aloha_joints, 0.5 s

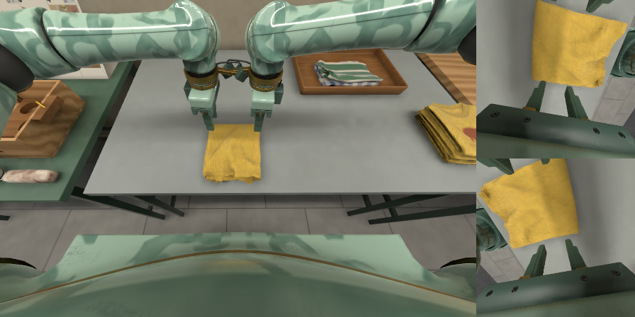R joints 112 21 -104 102 127 -94 22, 465 -57 915, -3 -1 -100, 99 -10 -3, 38. L joints 103 25 -94 102 126 -105 14, 470 76 913, -4 0 -100, -99 10 4, 38. Torso joints 255. Base. Head 0 63. Camera 165 0 1269, 45 0 -89, 0 -100 0
[1.800, 0.442, -1.645, 1.784, 2.206, -1.831, 0.248, 0.35, 1.951, 0.365, -1.822, 1.776, 2.225, -1.639, 0.389, 0.35, 0.255, 0.000, 0.000, 0.000, -0.001, 1.099]

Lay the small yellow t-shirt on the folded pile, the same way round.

[1.734, 0.310, -1.617, 1.385, 2.216, -1.880, 0.011, 0.35, 1.854, 0.290, -1.792, 1.413, 2.268, -1.707, 0.144, 0.35, 0.255, 0.000, 0.000, 0.000, -0.001, 1.098]
